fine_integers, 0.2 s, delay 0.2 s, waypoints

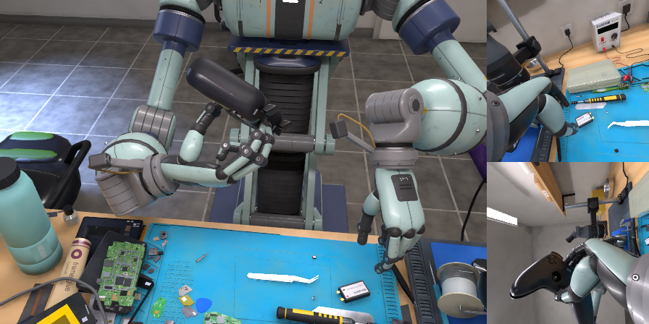R 567 -49 1047, -54 53 65, 57 80 -17, 57, tips 16 8 125, 24 81 125, 7 81 125, -10 43 56. L 612 153 840, 9 -18 -98, -93 -37 -1, 25, tips 15 -19 124, 15 -75 125, 6 -43 75, -10 -40 66. Camera 1050 12 1388, -75 -10 -65, -12 99 -1
56671,-4935,104705,-4172,-7648,-5081,5729,1607,838,12459,2437,8063,12530,693,8071,12548,-1025,4348,5594,61176,15335,84042,25044,-16961,2677,2457,1492,-1943,12436,1497,-7452,12521,604,-4347,7455,-985,-3979,6611

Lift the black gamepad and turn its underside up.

57122,-5646,107473,-1414,-4424,-3340,4267,2054,5055,11452,2161,5919,12135,554,5941,11915,-1021,4211,5613,62416,14291,81759,25094,-16849,2857,2438,1563,-1876,12457,1421,-7430,12525,597,-4349,7467,-986,-3971,6610
